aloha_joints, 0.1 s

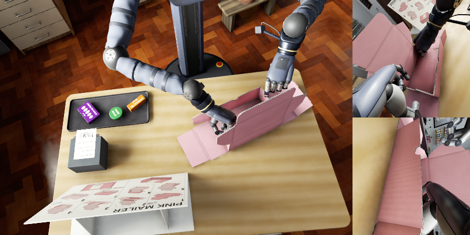R joints 57 33 -71 86 43 -34 -22, 666 -86 18, 59 -11 -80, 32 94 11, 0, tips 14 35 108, 21 48 107, 6 46 60, -10 43 56, -22 42 51. L joints 54 33 -47 102 54 -77 9, 578 107 116, 4 2 -100, -76 65 -2, 36, tips 15 -12 112, 15 -82 113, 6 -43 74, -10 -40 66, -21 -39 59. Torso joints 706. Camera 1003 -280 943, -45 4 -89, 28 95 -10
[0.944, 0.582, -0.822, 1.774, 0.950, -1.344, 0.155, 0.38, 0.015, -0.012, 0.112, 0.015, -0.082, 0.113, 0.006, -0.043, 0.074, -0.010, -0.040, 0.066, -0.021, -0.039, 0.059, 0.989, 0.578, -1.244, 1.503, 0.755, -0.601, -0.389, 0.00, 0.014, 0.035, 0.108, 0.021, 0.048, 0.107, 0.006, 0.046, 0.060, -0.010, 0.043, 0.056, -0.022, 0.042, 0.051, 0.706]

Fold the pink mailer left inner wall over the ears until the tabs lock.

[0.852, 0.699, -0.715, 1.845, 1.016, -1.343, 0.300, 0.38, 0.015, -0.012, 0.112, 0.015, -0.083, 0.113, 0.006, -0.043, 0.074, -0.010, -0.040, 0.065, -0.021, -0.039, 0.059, 0.983, 0.575, -1.251, 1.486, 0.764, -0.594, -0.395, 0.00, 0.018, 0.045, 0.103, 0.021, 0.043, 0.103, 0.006, 0.045, 0.063, -0.010, 0.044, 0.055, -0.021, 0.042, 0.051, 0.705]
